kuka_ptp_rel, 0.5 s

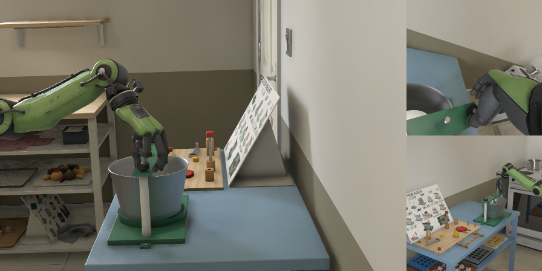R joints 51 32 62 -86 32, 634 -509 189, -1 0 -100, 60 -80 0, 45, tips 9 12 124, 23 72 125, 6 71 125, -10 40 66. Torso joints 697. Base. Camera 522 -1807 571, 17 96 -24, 98 -19 -3

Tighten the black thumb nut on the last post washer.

PTP_REL {A1 -3.62, A2 1.36, A3 8.06, A4 -6.81, A5 5.01}
GRIP(33.5)
SET_thumb({thumb_x -17.4, thumb_y -14.3, thumb_z 4.3})
SET_base({forward 0.5, left 0.0, turn_left 0.11})
